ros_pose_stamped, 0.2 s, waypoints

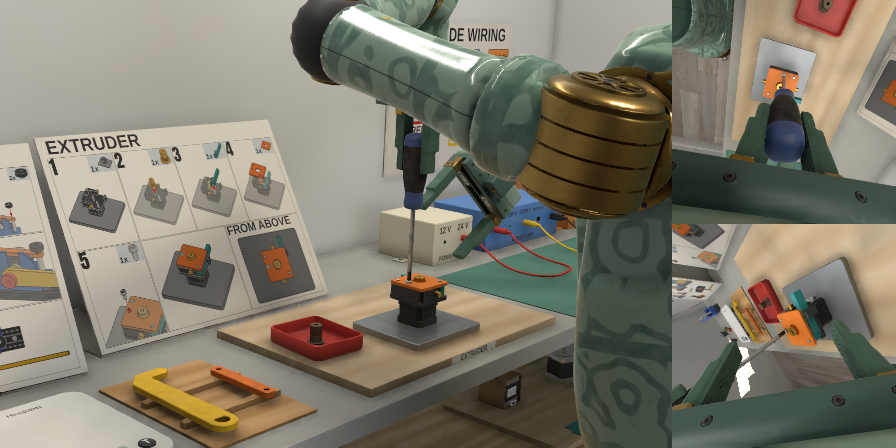R 501 -143 148, 15 75 -65, -27 -60 -75, 90. L 484 -47 252, 1 -1 -100, 100 1 1, 29. Base. Camera -303 951 450, 66 -71 -22, -73 -69 4
right_pose: {position: {x: 0.5014, y: -0.1428, z: 0.1480}, orientation: {x: -0.894, y: 0.157, z: -0.013, w: 0.420}}
right_gripper: {position: 0.0897}
left_pose: {position: {x: 0.4843, y: -0.0475, z: 0.2517}, orientation: {x: 0.702, y: 0.712, z: 0.001, w: 0.006}}
left_gripper: {position: 0.0288}
base: {forward: 0.0000, left: 0.0000, turn_left: 0.000}

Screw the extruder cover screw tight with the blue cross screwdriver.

right_pose: {position: {x: 0.5015, y: -0.1429, z: 0.1479}, orientation: {x: -0.894, y: 0.157, z: -0.012, w: 0.420}}
left_pose: {position: {x: 0.4840, y: -0.0487, z: 0.2502}, orientation: {x: 0.849, y: 0.529, z: 0.003, w: 0.008}}
left_gripper: {position: 0.0000}
base: {forward: 0.0000, left: -0.0001, turn_left: 0.000}
